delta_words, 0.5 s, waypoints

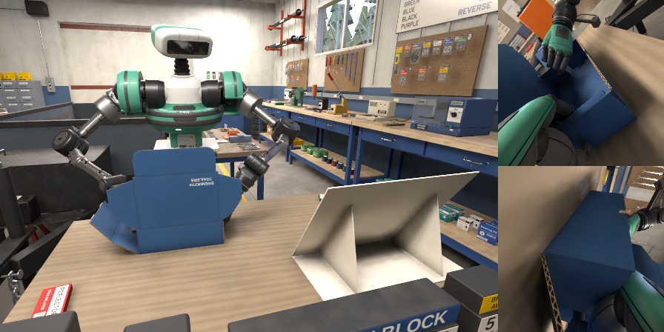R -300 410 699, 22 48 -85, 98 -6 21, 0, tips 20 37 107, 19 51 108, 7 45 62, -11 43 56, -22 42 51. L -93 423 774, -7 99 -13, 96 10 26, 13, tips 15 -36 122, 21 -63 124, 4 -65 124, -13 -65 122, -27 -66 109. Base. Camera 1252, 0 29 96, 100 0 0

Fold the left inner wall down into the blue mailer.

R down 6 near 1 tipnear 2 open 1t499512494i502488491m500500500r500500500l500500500 L right 5 up 2 away 1 tipnear 3 tipleft 11 close 13t502484496i499513497m500507499r501507498l500503499
